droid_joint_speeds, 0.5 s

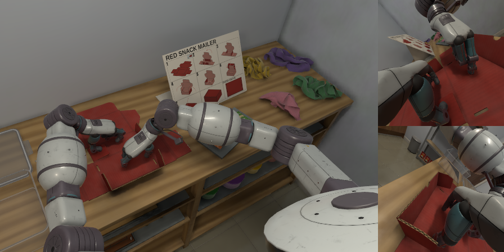R joints 85 29 -67 86 83 -61 -48, 770 22 23, 18 1 -98, -1 100 1, 50, tips 20 9 153, 20 104 155, 8 54 91. L joints 84 17 -41 50 85 -81 -74, 887 84 20, 1 -13 -99, -2 99 -13, 36, tips 23 -19 139, 23 -96 140, 8 -54 93. Torso joints 461. Base. Camera 115 306 1034, 52 -41 -75, -53 -84 10

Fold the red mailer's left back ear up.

[0.00, 0.00, 0.00, 0.01, 0.00, 0.00, 0.00, 0.61, 0.000, 0.000, 0.000, 0.000, 0.000, 0.000, 0.000, 0.000, 0.000, 0.05, 0.11, 0.04, 0.09, 0.01, -0.13, 0.05, 0.79, 0.002, -0.011, -0.010, 0.002, 0.015, -0.007, 0.000, 0.000, 0.000, 0.001, 0.000, 0.000, -0.002]
